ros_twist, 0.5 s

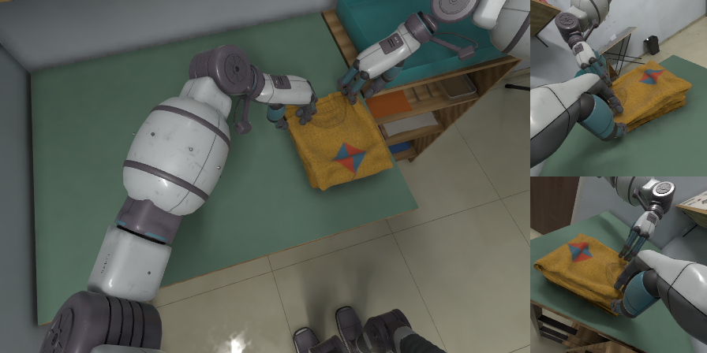R 623 -158 92, 0 9 -100, 6 99 9, 25, tips 21 35 153, 30 81 155, 6 80 155. L 612 27 86, 0 -17 -99, 0 99 -17, 25, tips 22 -35 154, 30 -80 155, 6 -80 155. Base. Camera 259 241 721, 35 -15 -93, -34 -94 2

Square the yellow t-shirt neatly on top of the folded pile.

right_twist: {linear: {x: -0.001, y: 0.001, z: -0.012}, angular: {x: 0.00, y: 0.00, z: 0.00}}
right_gripper: {position: 0.025}
right_thumb: {thumb_x: 0.000, thumb_y: 0.000, thumb_z: 0.000}
right_index: {index_x: 0.000, index_y: 0.000, index_z: 0.000}
right_middle: {middle_x: 0.000, middle_y: 0.000, middle_z: 0.000}
left_twist: {linear: {x: 0.000, y: -0.001, z: -0.011}, angular: {x: 0.00, y: 0.00, z: 0.00}}
left_gripper: {position: 0.025}
left_thumb: {thumb_x: 0.000, thumb_y: 0.000, thumb_z: 0.000}
left_index: {index_x: 0.000, index_y: 0.000, index_z: 0.000}
left_middle: {middle_x: 0.000, middle_y: 0.000, middle_z: 0.000}
cmd_vel: {linear: {x: 0.000, y: 0.000}, angular: {z: 0.000}}
